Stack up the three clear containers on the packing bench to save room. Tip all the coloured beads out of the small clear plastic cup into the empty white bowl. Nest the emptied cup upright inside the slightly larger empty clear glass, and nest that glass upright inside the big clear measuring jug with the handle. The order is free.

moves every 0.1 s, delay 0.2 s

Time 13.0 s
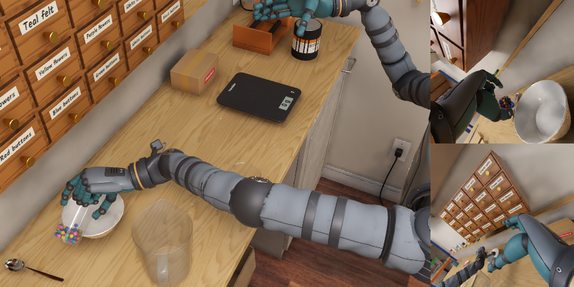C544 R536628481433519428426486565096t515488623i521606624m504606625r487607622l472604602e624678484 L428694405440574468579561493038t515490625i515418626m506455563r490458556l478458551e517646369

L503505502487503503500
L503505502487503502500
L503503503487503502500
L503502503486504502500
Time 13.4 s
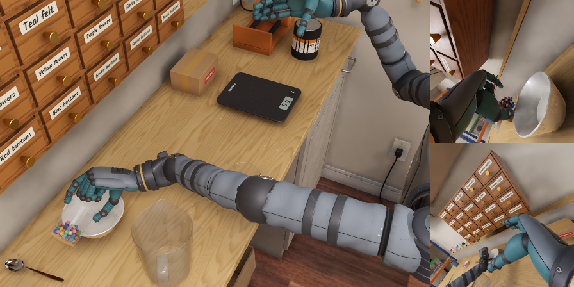C544 R536629481433519428426486565096t515488623i521606624m504606625r487607622l472604602e624678484 L429696407436563457576560475038t516490625i515418626m506455563r490458556l478458551e520652374

L504502502486504502500
L504502501487503503500
L504502502487504503500
L504501502487504502500
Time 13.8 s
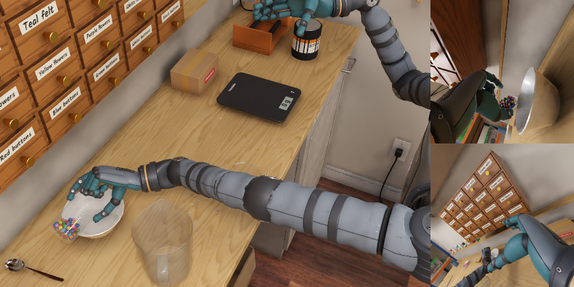C544 R536629481433519428426486565096t515488623i521606624m504606625r487607622l472604602e624678484 L429697408432551448573555459038t516490625i515418626m506455563r490458556l478458551e524657379

L504499501487503502500
L504495501487503503500
L504492501487504503500
L505490500486504502500
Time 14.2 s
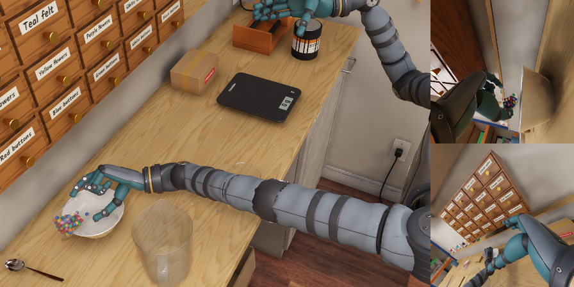C544 R536629481433519428426486565096t515488623i521606624m504606625r487607622l472604602e624678484 L429698410427538443568548445038t516490625i515418626m506455563r490458556l478458551e529664383

L504488499486503502500e491489492
L504488499487503502500
L504489499487503502500
L504489500487503502500
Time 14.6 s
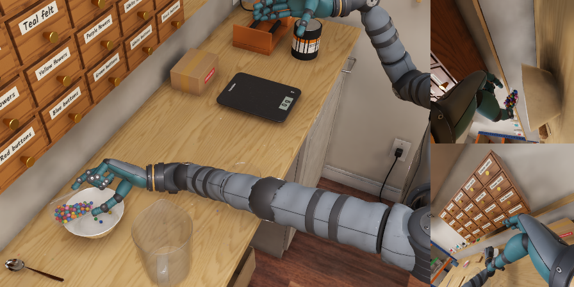C544 R536629481433519428426486565096t515488623i521606624m504606625r487607622l472604602e624678484 L430694412423524441564539433038t516490625i515418626m506455563r490458556l478458551e526660380

L504491500488503502500
L503492499490503502500
L503494498492502501500
L503495498494501501500t499482498r500499500
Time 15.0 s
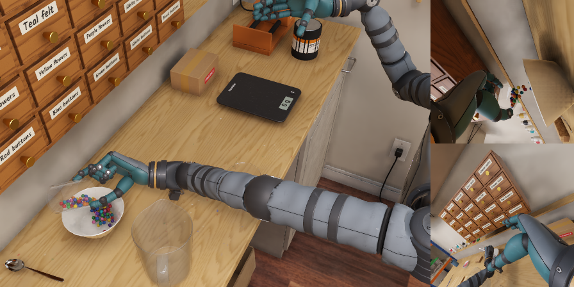C544 R536628481433519428426486565096t515488623i521606624m504606625r487607622l472604602e624678484 L431689413420508441559525423038t516490625i515418626m506455563r490458556l478458551e523656378

hold
hold
L501499499500500500500
hold
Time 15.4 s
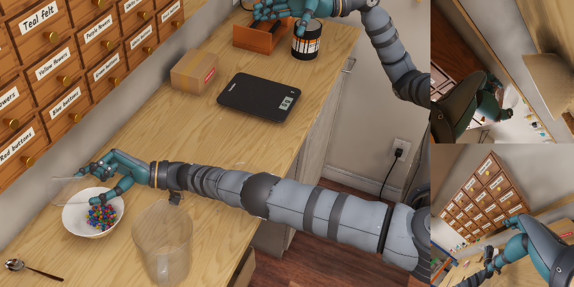C544 R536629481433519428426486565096t515488623i521606624m504606625r487607622l472604602e624678484 L431687413418502442557519420038t515490625i515418626m506455563r490457556l478458550e522653377

L502499498
hold
hold
hold
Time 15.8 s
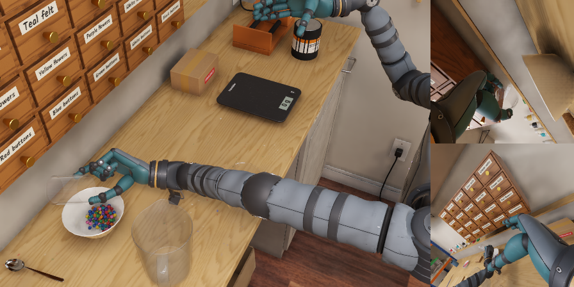C544 R536629481433519428426486565096t515488623i521606624m504606625r487607622l472604602e624678484 L431687413418502442557519420038t514489625i515418626m506455563r490457556l478458550e522654378

hold
L502498497
hold
hold
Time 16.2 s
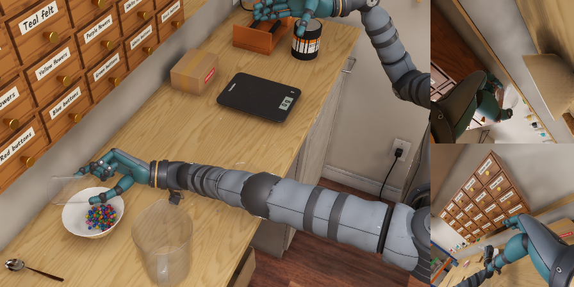C544 R536629481433519428426486565096t515488623i521606624m504606625r487607622l472604602e624678484 L431687413418502442557519420038t514489625i515418626m506455563r490457556l478458550e522654378

hold
L509496499505500495500
L518492501511500489500
L525488503515500485500e488466480
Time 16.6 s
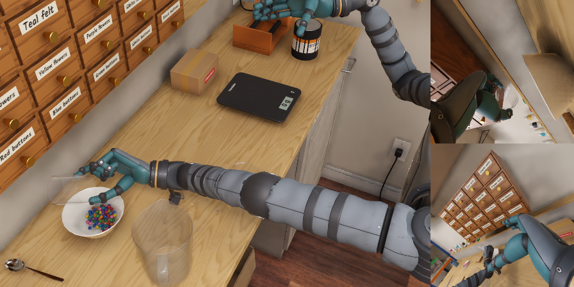C544 R536629481433519428426486565096t515488623i521606624m504606625r487607622l472604602e624678484 L432687413418503442557519420038t514489624i515418626m506455563r490457556l478458550e522653377

L529487505518500482500t501482498
L530486505519500481500
L530487504519500481500
L530488503519500481500
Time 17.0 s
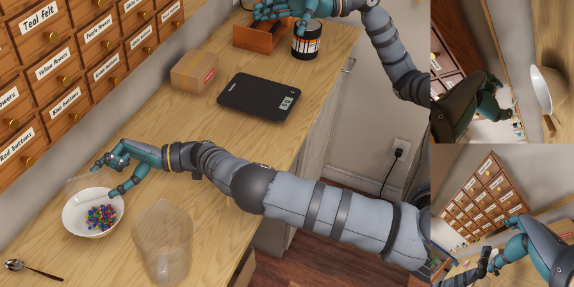C544 R536628481433519428425485565096t515488623i521606624m504606625r487607622l472604602e624677484 L443684416423536448562523425038t514489625i515418626m506455563r490457556l478458550e517638369

L530487503519500481500
L530487503519500480500
L529488502519500480500
L529489501519500481500
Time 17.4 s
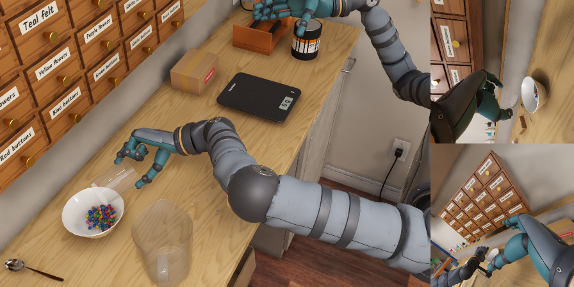C544 R536629481433519428425486565096t515488623i521606624m504606625r487607622l472604602e624677484 L456680418437569463568525431038t514489625i515418626m506455563r490457556l478458550e515628358

L529490500519500481500
L529489499519500481500
L529490498519500481500
L529491498518501481500t502482498
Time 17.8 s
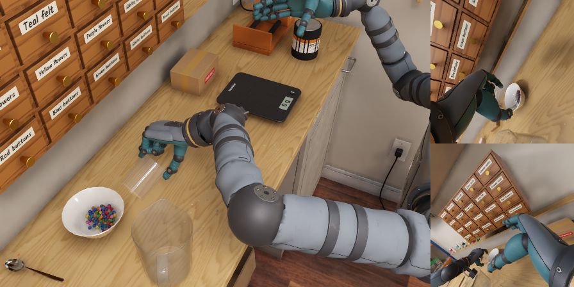C544 R536629481433519428425486565096t515488623i521606624m504606625r487607622l472604602e624677484 L470676420461591486575523438038t514489625i515418626m506455563r490457556l478458550e515624346

L529492497518501480500
L529493495519500480500
L529494494519500481500
L529494493518501481500
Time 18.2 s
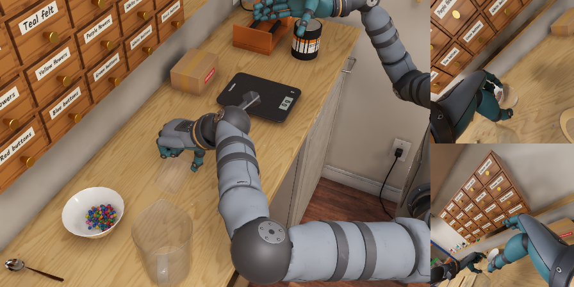C544 R536628481433519428426486565096t515488623i521606624m504606625r487607622l472604602e624677484 L483672420490599514580516443038t515490625i515418626m506455563r490457556l478458550e516626333

L529495493518501481500
L528497492517500482500
L527498491516500483500
L523498492514500486500
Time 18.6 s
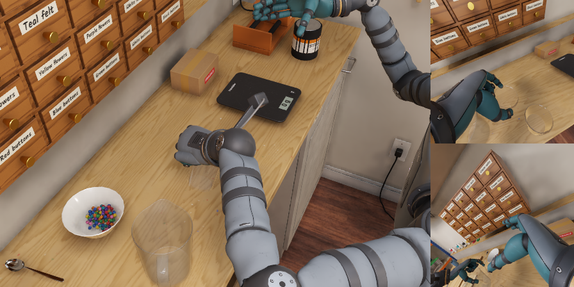C544 R536628481433519428425486565096t515488623i521606624m504606625r487607622l472604602e624677484 L497670419517590540584508446038t515490625i515418626m506455563r490457556l478458550e518631320

L519499493512500488500
L515499494509501491500
L511499496506501494500
L506499498503500497500
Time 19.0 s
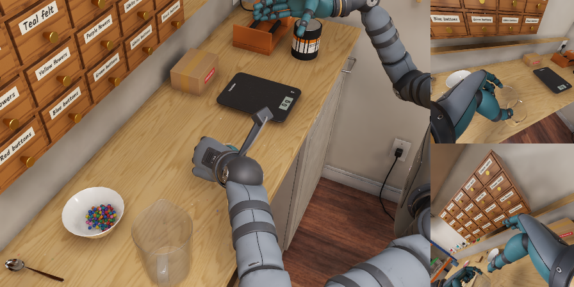C544 R536628481433519428425486565096t515488623i521606624m504606625r487607622l472604602e624677484 L507669416534575557585502447038t515490625i515418626m506455563r490457556l478458550e523637310

L503500499
hold
hold
hold
hold
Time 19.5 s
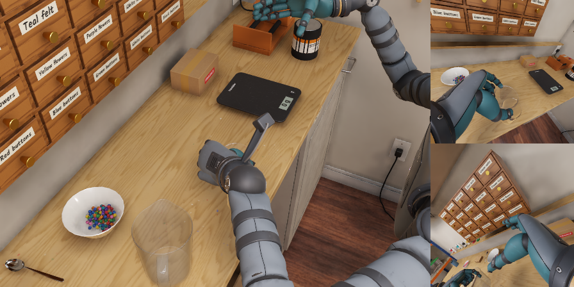C544 R536628481433519428426486565096t515488623i521606624m504606625r487607622l472604602e624677484 L509668416537571560585500447038t515490625i515418626m506455563r490457556l478458550e524638307

L500501500
hold
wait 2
L505502506
L509504513
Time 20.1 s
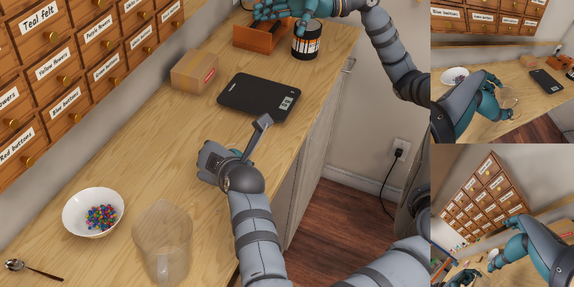C544 R536628481433519428426486565096t515488623i521606624m504606625r487607622l472604602e624677484 L509669416537571560585500447038t515490625i515418626m506455563r490457556l478458550e524638307

L513505518e490497518
L513507519
L510514515
L507521509
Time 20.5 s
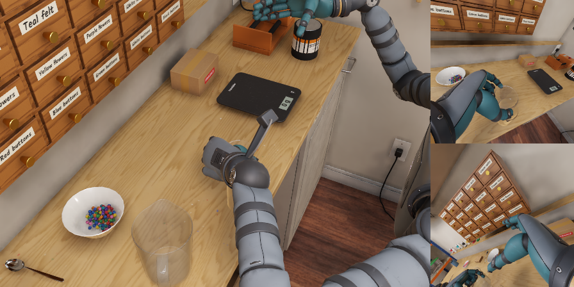C544 R536629481433519428426485565096t515488623i521606624m504606625r487607622l472604602e624678484 L512671421538571560585500447038t515490625i515418626m506455563r490457556l478458550e521638312

L504525503
L502526499
L501525498
L501523499
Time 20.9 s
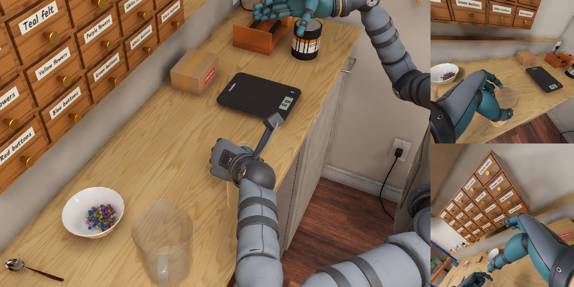C544 R536628481433519428426486565096t515488623i521606624m504606625r487607622l472604602e624678485 L515679426537571560584500447038t515490625i515418626m506455563r490457556l478458550e519641316

L500519499
L500515499
L501511499
L501508499t500487499i501513499
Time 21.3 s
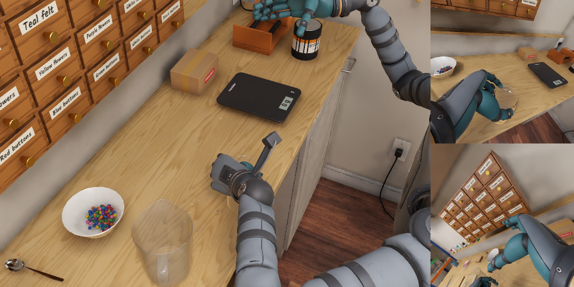C544 R536628481433519428426486565096t515488623i521606624m504606625r487607622l472604602e624678484 L515689426537571560585500447038t515490625i515418626m506455563r490457556l478458550e519647317

L501504499t500495500i500504500
Lt500501500i500499500
Lt500501500i500499500
L500500499t500501500i500498500
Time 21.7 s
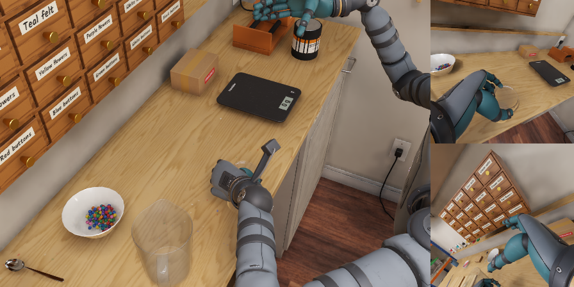C544 R536628481433519428426486565096t515488623i521606624m504606625r487607622l472604602e624678484 L515693426537571560585500447039t515490625i515417626m506455563r490457556l478458550e519650317

Lt500502500i500497500
Lt501505500i500493500m500500502r500501501l500501501
Li500492500m500501506r500500503l501503503
Lt500503500i500492500m500502507r500501504l500501504
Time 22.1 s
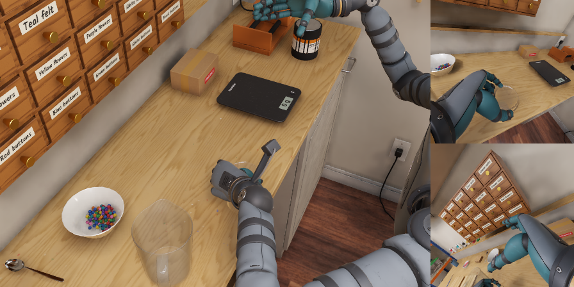C544 R536628481433519428426486565096t515488623i521606624m504606625r487607622l472604602e624678484 L515693426537571560585500447042t515493625i515416626m506455563r490457556l478458550e519650317

Li500494499m500501507l501502504
Lm500500505r500503504l501501505
Lr500502504
Li500502500
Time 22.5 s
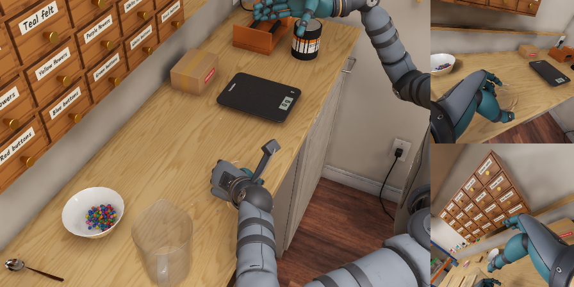C544 R536628481433519428426486565096t515488623i521606624m504606625r487607622l472604602e624678484 L515693426537571560585500447049t515497625i515409626m506457571r490458560l478460554e519650317

Li500503500m500500501r500500502l500500502
Lr500500502
hold
hold
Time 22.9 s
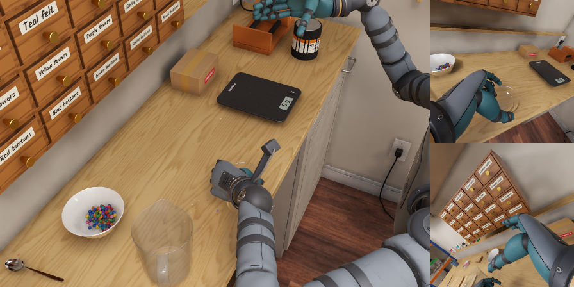C544 R536628481433519428426486565096t515488623i521606624m504606625r487607622l472604602e624678484 L515693426537571560585500447049t515497625i515409625m506457574r490460564l479461559e519650317

L501489500496501502500t500503500i500498501
L502480500492501505500t500508500i500492501
L504484501487502509500t500511499i500492500e492476517
L504492503482503513500i500493499e491475526
Re499500501 L503496504480503514500t500504500e491476532
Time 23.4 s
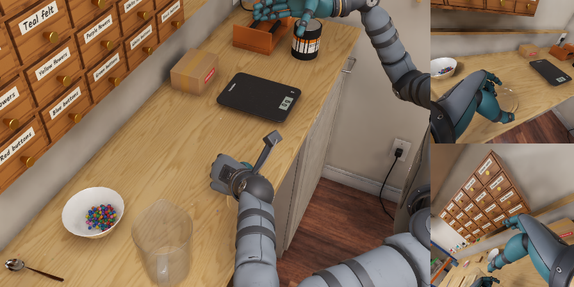C544 R536628481433519428426486565096t515488623i521606624m504606625r487607622l472604602e624678484 L515689426535576555584500446055t515501625i515405626m506457574r490460565l479461559e518645319

L504497503480502513500
L504496503482502513500
L504498502482502512500
L503497502485502511500
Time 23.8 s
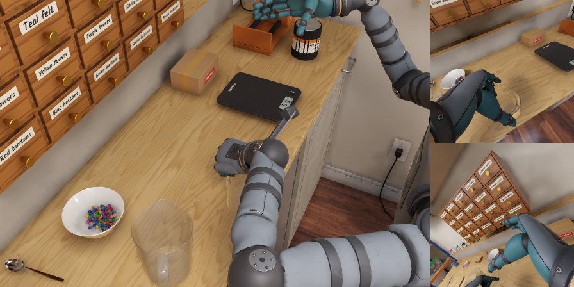C544 R536628481433519428426485565096t515488623i521606624m504606625r487607622l472604602e624677485 L516687427520593530582501443066t515509624i515399625m506457574r490460565l479461559e514635331

L503498502488502509500
L502499501490502507500
L501500500493501505500
L501499499
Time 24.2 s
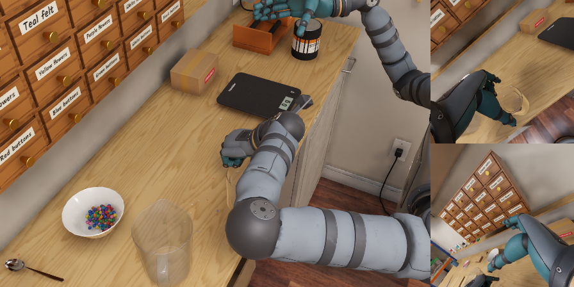C544 R536629481433519428426486565096t515488623i521606624m504606625r487607622l472604602e624677485 L516687427504600507580501440066t515509624i515398625m506457574r490460565l479461559e514628345

hold
L501499499500500500500
L501500499
L501501499t500497500i500502500
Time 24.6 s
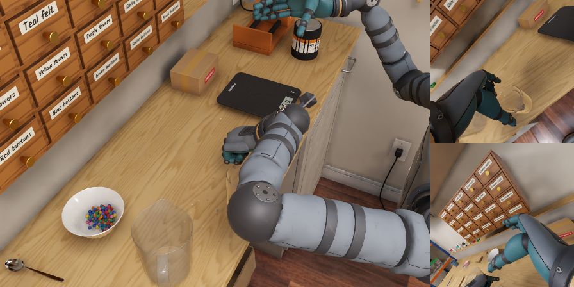C544 R536629481433519428426486565096t515488623i521606624m504606625r487607622l472604602e624677485 L516686427500600500579500439066t515509624i515398625m506457574r490460565l479461559e515626348

L501508499t500496501i500503501
L501514499t500490502i500509502m500500498r500499499l500499498
L500517498t500499500i500501500m500499500r500500501l500499500
L500517498m500500501r500500501
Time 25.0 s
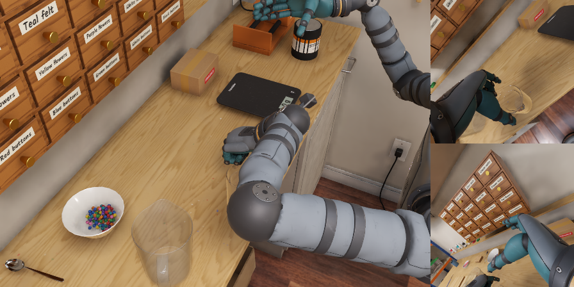C544 R536628481433519428426486565096t515488623i521606624m504606625r487607622l472604602e624677485 L516688428500600500579500439062t515506624i515400625m506457574r490460565l479461559e515627349

L500514499
L501510499
L501505498
hold
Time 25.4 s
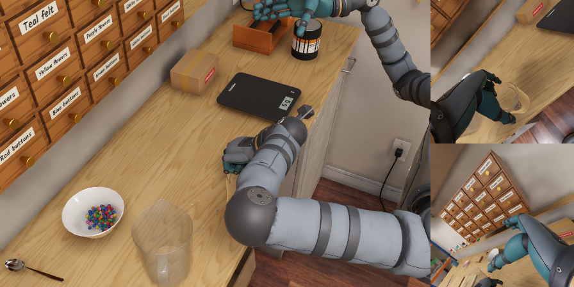C544 R536629481433519428426486565096t515488623i521606624m504606625r487607622l472604602e624677485 L516695428500600500579500439060t515504625i515402626m506457574r490460566l478460559e514631350

hold
Lt500498500i500503500
Lt500495500i500505500
hold
Lt500496500i500499500
Lt500496500
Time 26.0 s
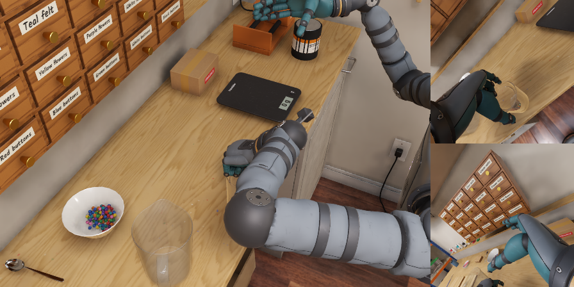C544 R536629481433519428426486565096t515488623i521606624m504606625r487607622l472604602e624677485 L516696427500600500579500439057t515503625i515404625m506457575r490460566l478460559e514631350

Lt500496500i500499500
Lt500496500
Lt500496500
Lt500496500
Lt500501500i500501500
Lt500494500i500508501m500500499r500500499
Lt500487500i500514502m500500497r500500497l501500498
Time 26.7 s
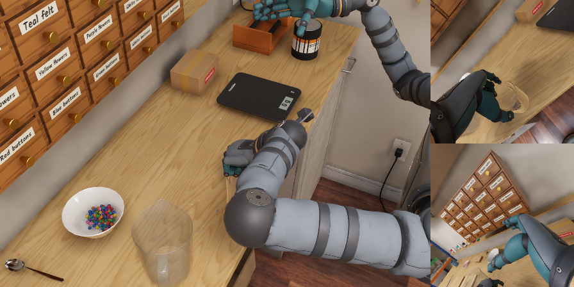C544 R536629481433519428426486565096t515488623i521606624m504606625r487607622l472604602e624677485 L516696427500600500579500439050t515495625i515404625m506457575r490460566l478460559e514631350

Lt501482499i501518501
Li501517501m500500497r500500497l501500497
Lt501482499i501517501m500500497r500500497
Lm500500497r500500497l500500498
Lm500500497r500500497l500500498
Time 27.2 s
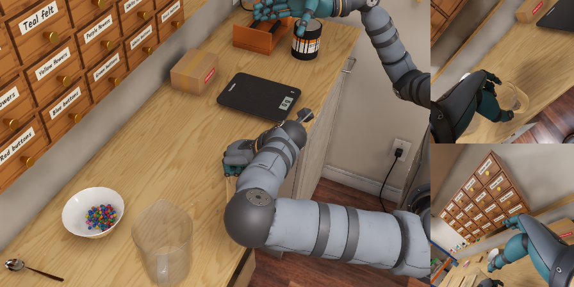C544 R536629481433519428426486565096t515488623i521606624m504606625r487607622l472604602e624677485 L516696427500600500579500439047t515494625i515406626m506457571r490460563l479460557e514631350

Lm500500497r500500497l500500498
hold
Lm500500497r500499498l500499498
hold
hold
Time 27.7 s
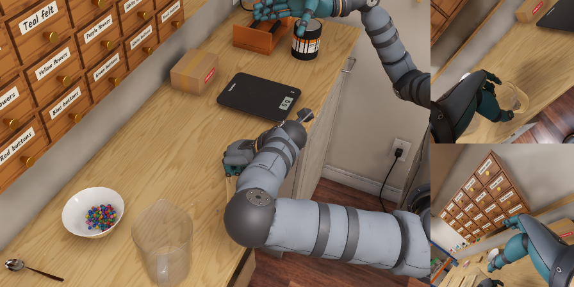C544 R536628481433519428426486565096t515488623i521606624m504606625r487607622l472604602e624677485 L516696427500600500579500439047t515494625i515406626m506457567r490460559l479460554e514631350

Lm500499498r500499499l500499498
hold
L500499499
Lm500499499r499499499
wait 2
L499485497
L497470495500499500500
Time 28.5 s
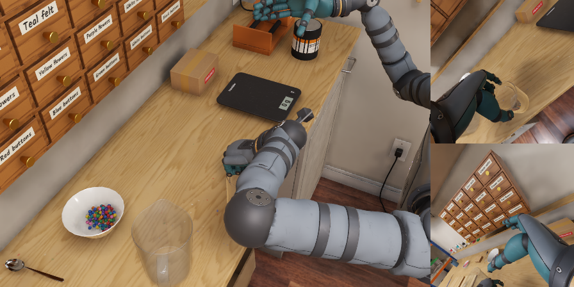C544 R536629481433519428426486565096t515488623i521606624m504606625r487607622l472604602e624677485 L516696427500600500579500439048t515494625i515406626m506455563r490458556l478458551e514631350

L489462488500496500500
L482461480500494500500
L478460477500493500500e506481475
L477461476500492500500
